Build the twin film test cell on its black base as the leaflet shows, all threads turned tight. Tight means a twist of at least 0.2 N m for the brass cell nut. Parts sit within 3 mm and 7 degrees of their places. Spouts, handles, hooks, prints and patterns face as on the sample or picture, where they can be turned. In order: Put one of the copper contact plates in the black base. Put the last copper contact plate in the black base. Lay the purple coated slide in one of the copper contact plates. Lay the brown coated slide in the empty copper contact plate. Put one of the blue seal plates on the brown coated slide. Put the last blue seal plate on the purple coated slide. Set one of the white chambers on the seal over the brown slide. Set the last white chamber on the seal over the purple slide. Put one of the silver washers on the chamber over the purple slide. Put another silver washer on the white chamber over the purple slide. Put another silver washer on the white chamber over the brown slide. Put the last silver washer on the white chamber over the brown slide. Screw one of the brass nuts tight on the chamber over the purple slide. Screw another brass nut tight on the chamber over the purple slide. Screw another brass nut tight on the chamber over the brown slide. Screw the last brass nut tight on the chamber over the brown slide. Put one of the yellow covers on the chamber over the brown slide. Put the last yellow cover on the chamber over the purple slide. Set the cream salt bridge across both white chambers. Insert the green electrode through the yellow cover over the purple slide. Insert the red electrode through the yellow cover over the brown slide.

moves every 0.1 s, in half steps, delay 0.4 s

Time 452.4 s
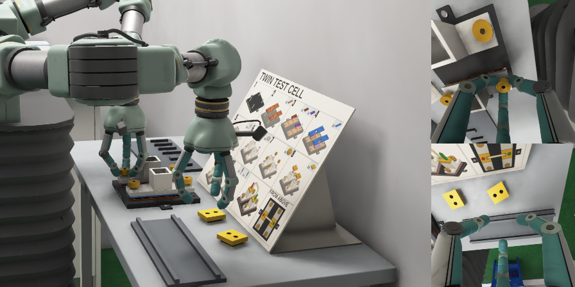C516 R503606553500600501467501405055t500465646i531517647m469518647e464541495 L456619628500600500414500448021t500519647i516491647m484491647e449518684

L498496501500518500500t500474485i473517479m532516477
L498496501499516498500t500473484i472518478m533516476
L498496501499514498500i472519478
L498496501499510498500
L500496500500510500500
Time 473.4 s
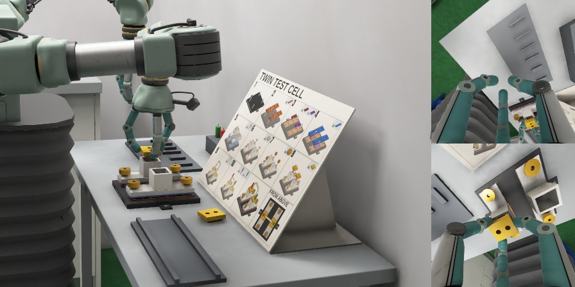C516 R470609633494600503434498425042t500470646i524514646m474514646e493543564 L453592695500600500595500532021t500519647i516491647m484491647e402513739

R502500496498500494500
R500498497495500488500
R496500498491500484500i491495496m513490494
R494500500491500484500
R494502500494500487500
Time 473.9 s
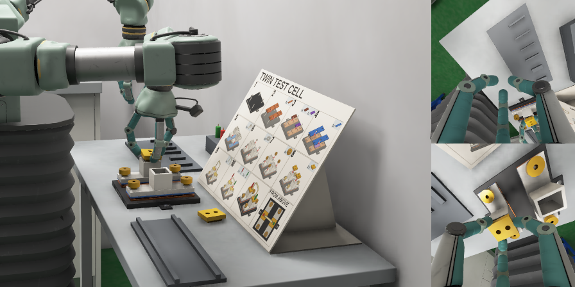C516 R471610632490599506434497425041t500471646i524513646m474514646e494547561 L453592695500600500595500532021t500519647i516491647m484491647e402513739

R494504500i493495497m514490494
R496504498
R497504497
R499502498
hold
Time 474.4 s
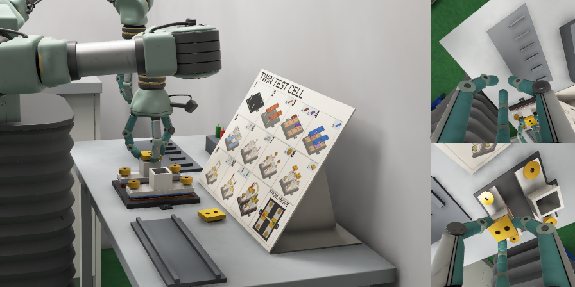C516 R470611632501600500434501425041t500471646i523513645m473514647e493543566 L453592695500600500595500532021t500519647i516491647m484491647e402513739

hold
Rt500507498i495498499m508494497
Rt500501500i499500500m501499500
Rt500499500i501500500m499500500
Rt500497500i502501500m498501500
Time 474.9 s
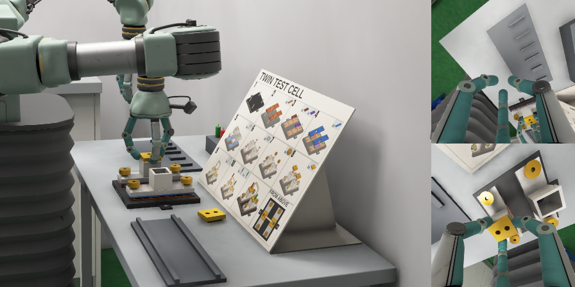C516 R470612633501600500434501425041t500471646i523513646m474514646e493544567 L453592695500600500595500532021t500519647i516491647m484491647e402513739

Rt500496500i503501500m497501500
Ri503502500m497501500
Ri503502500
Rt500499500i504502500m499501500
Rt500499500i503502500
Rm500501500
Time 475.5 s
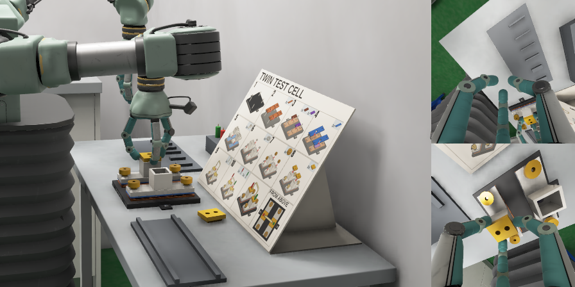C516 R470612633501600500434501425047t500468646i525514646m471516647e493544567 L453592695500600500595500532021t500519647i516491647m484491647e402513739

R497496497t500499500
R497490497i501501500
R499480498
R499470498
R499466498
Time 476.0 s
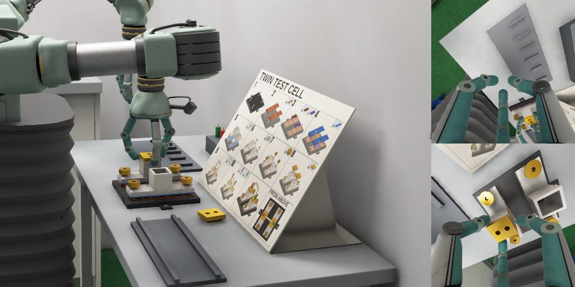C516 R470612633501600500434501425053t500465646i530517646m469517647e493544567 L453592695500600500595500532021t500519647i516491647m484491647e402513739

R497466497498500501500
R499474498
R499484498
hold
hold
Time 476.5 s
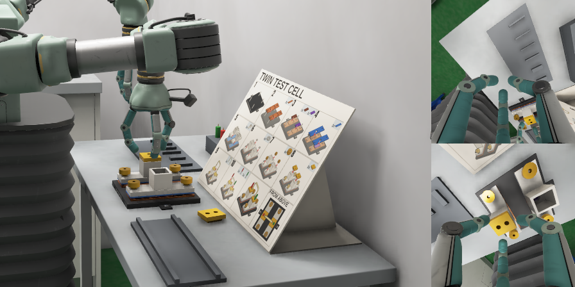C516 R470607633501600500434501425054t500465646i531518646m469517647e493541567 L453592695500600500595500532021t500519647i516491647m484491647e402513739

hold
R510500484500512500500
R522500468500526500500
R540502442500546500500
R554502425502560499500
R564502412502574499500
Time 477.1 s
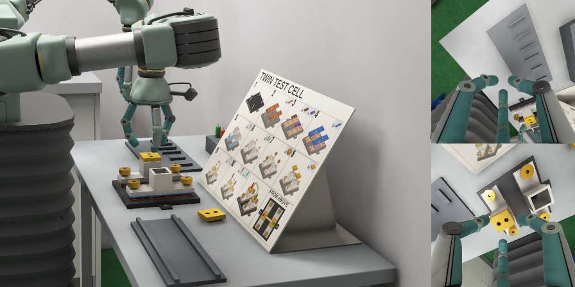C516 R470605633500600499434500425054t500465646i531518646m469517647e492539566 L453592695500600500595500532021t500519647i516491647m484491647e402513739

R569502405500580500500
R572502402500582500500
R572504402500582500500
R573502404500582500500
R572504405500582500500
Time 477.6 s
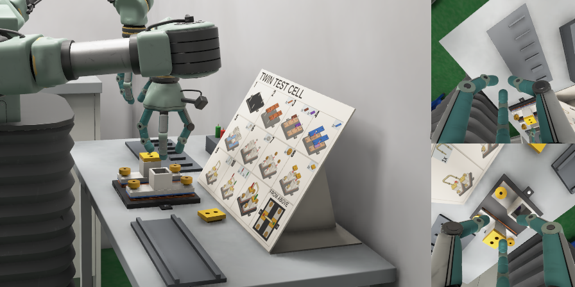C516 R480605620500600500411500455054t500465646i531518646m469517647e492541551 L454592695500600500595500532021t500519647i516491647m484491647e402513739

R565512413499576498500
R556522424499566498500
R538530449499544498500
R518532474500522500500
R505522493
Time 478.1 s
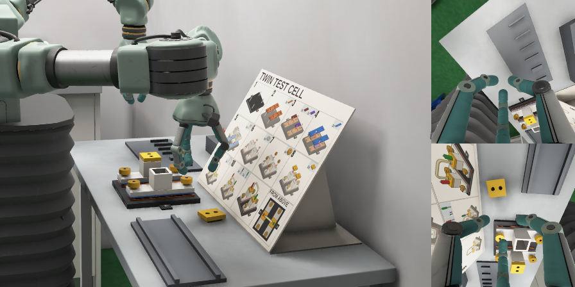C516 R497606597500600500402500520054t500465646i531518646m469517647e487545528 L454592695500600500595500532021t500519647i516491647m484491647e402513739

hold
R498500501499500498500
hold
hold
hold
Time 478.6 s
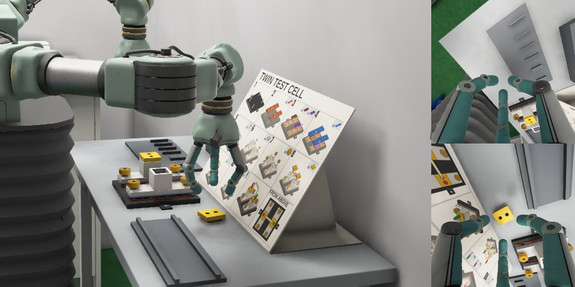C516 R506613586500600500414500550054t500465646i531518646m469517647e483550520 L454592695499600500595500532021t500519647i516491647m484491647e402513739

hold
hold
R497496503
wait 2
R497498500
hold
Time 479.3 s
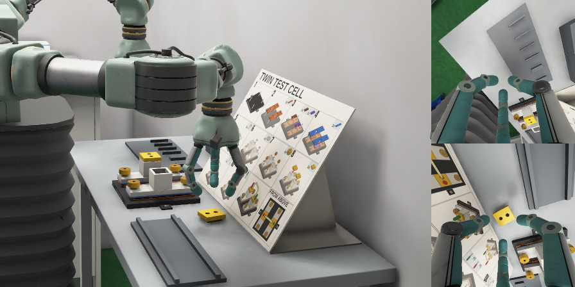C516 R506613587500600500414500550054t500465646i531518646m469517647e484550520 L454592695499600500595500532021t500519647i516491647m484491647e402513739

hold
R497510500
R497526500
R497540500
R499548498502500499500
R499546498
R497540500
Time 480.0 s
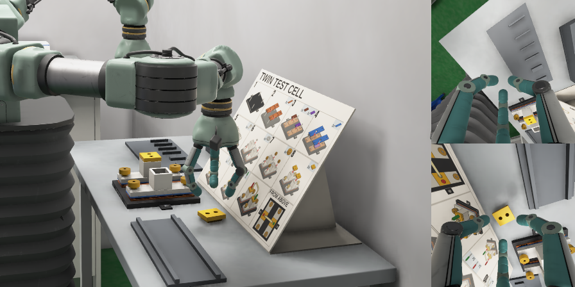C516 R505615587500600500414500550054t500465646i531518646m469517647e484550520 L454592695500600500595500532021t500519647i516491647m484491647e402513739

R498528501
R497520500e502508506
Re502502506
R497502500
hold
